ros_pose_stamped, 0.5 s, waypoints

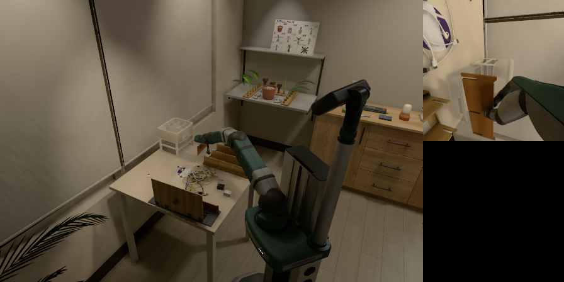R 96 -831 157, -47 -58 -66, 72 -68 9, 0, tips 16 39 124, 17 53 126, 6 45 63. Base. Camera 602 769 1151, -29 -81 -51, -94 33 0
pose: {position: {x: 0.0964, y: -0.8306, z: 0.1570}, orientation: {x: 0.844, y: 0.344, z: -0.360, w: 0.199}}
gripper: {position: 0.0000}
thumb: {thumb_x: 0.0164, thumb_y: 0.0394, thumb_z: 0.1243}
index: {index_x: 0.0170, index_y: 0.0530, index_z: 0.1256}
middle: {middle_x: 0.0063, middle_y: 0.0447, middle_z: 0.0632}
base: {forward: 0.0000, left: 0.0000, turn_left: 0.000}

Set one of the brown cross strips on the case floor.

pose: {position: {x: 0.0406, y: -0.8428, z: 0.1417}, orientation: {x: 0.854, y: 0.320, z: -0.366, w: 0.187}}
thumb: {thumb_x: 0.0187, thumb_y: 0.0514, thumb_z: 0.1202}
index: {index_x: 0.0187, index_y: 0.0411, index_z: 0.1210}
middle: {middle_x: 0.0063, middle_y: 0.0448, middle_z: 0.0631}
base: {forward: 0.0001, left: 0.0000, turn_left: 0.000}
